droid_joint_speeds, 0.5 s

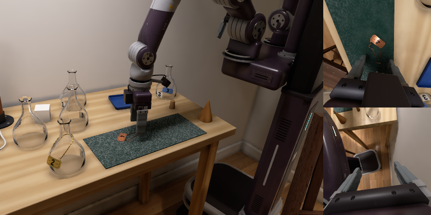R joints 4 -8 18 140 42 39 59, 266 -106 227, 1 42 -91, 99 -12 -5, 94. L joints 74 46 14 96 -1 24 -13, 176 584 42, 0 0 -100, 86 -50 0, 65. Torso joints 678. Base. Camera -332 1117 477, 55 -70 -45, -75 -65 10

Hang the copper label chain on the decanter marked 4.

[0.00, 0.00, 0.00, 0.00, 0.00, 0.00, 0.00, 0.00, 0.01, 0.03, -0.02, -0.06, 0.02, 0.05, -0.03, 0.30, 0.000, 0.000, 0.000, 0.000]
